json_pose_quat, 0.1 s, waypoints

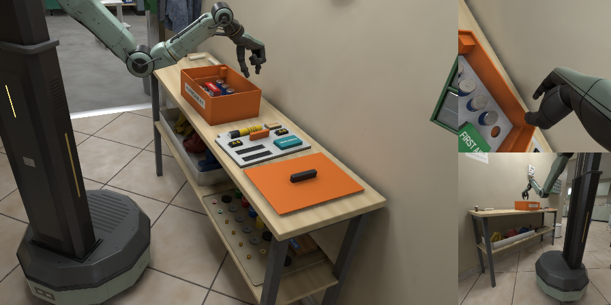R 415 -606 965, -12 -29 -95, 89 -46 2, 22, tips 19 28 148, 20 85 150, 8 52 89, -13 48 80. Base. Camera -908 -961 1471, 79 26 -55, 34 -94 6
{"arm": {"position": [0.415, -0.606, 0.965], "rotation": [0.093, 0.845, 0.511, -0.130], "gripper": 0.022, "thumb": [0.019, 0.028, 0.148], "index": [0.020, 0.085, 0.150], "middle": [0.008, 0.052, 0.089], "ring": [-0.013, 0.048, 0.080]}, "base": [0.000, 0.000, 0.000]}

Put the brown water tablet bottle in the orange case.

{"arm": {"position": [0.482, -0.528, 0.965], "rotation": [0.094, 0.828, 0.537, -0.130], "thumb": [0.020, 0.028, 0.149], "index": [0.019, 0.085, 0.149]}}
